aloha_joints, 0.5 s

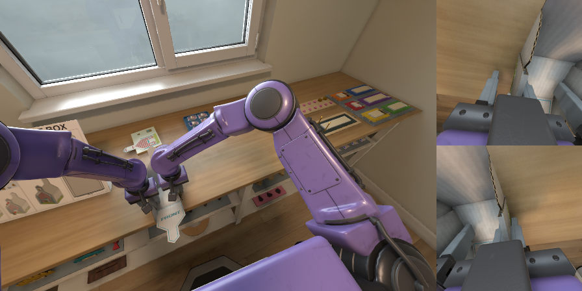R joints 115 -2 46 91 -42 -58 82, 448 30 20, 1 0 -100, 9 -100 0, 11. L joints 137 -10 13 112 2 -28 32, 438 140 14, 1 1 -100, 8 -100 -1, 41. Torso joints 669. Base. Head -19 49. Camera 119 -27 623, 63 -21 -75, -33 -95 0
[2.396, -0.170, 0.221, 1.960, 0.031, -0.487, 0.562, 0.44, 2.014, -0.042, 0.811, 1.590, -0.727, -1.018, 1.424, 0.12, 0.669, 0.000, 0.000, 0.000, -0.331, 0.852]

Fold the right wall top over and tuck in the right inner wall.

[2.379, -0.180, 0.217, 1.948, 0.032, -0.492, 0.567, 0.44, 2.001, -0.044, 0.810, 1.581, -0.721, -1.017, 1.416, 0.07, 0.667, 0.000, 0.000, 0.000, -0.331, 0.852]
